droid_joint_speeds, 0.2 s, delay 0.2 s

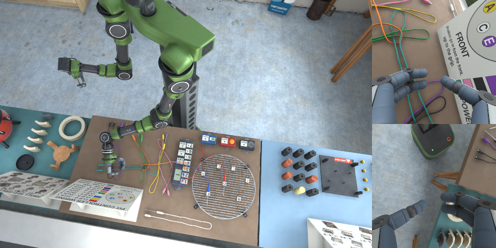R joints 36 3 110 -30 -112 -112, 366 -454 1017, 1 25 -97, 46 86 23, 23, tips 0 -20 130, 12 20 131, -12 19 130. L joints -28 12 68 -69 -74 -123, 551 175 916, 5 64 -77, 90 31 32, 22, tips 0 20 130, 12 -19 131, -12 -19 131. Torso joints 778. Base. Camera 471 705 2389, -28 -30 -91, -74 68 0

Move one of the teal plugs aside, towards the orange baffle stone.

[0.00, 0.00, 0.01, 0.00, 0.00, 0.00, 0.82, 0.000, 0.000, 0.000, 0.000, 0.000, 0.000, 0.000, 0.000, 0.000, 0.05, 0.41, -0.42, 0.68, 0.05, 0.68, 0.82, 0.000, 0.000, 0.000, 0.000, 0.000, 0.000, 0.000, 0.000, 0.000, 0.000, 0.000, 0.000, 0.00]
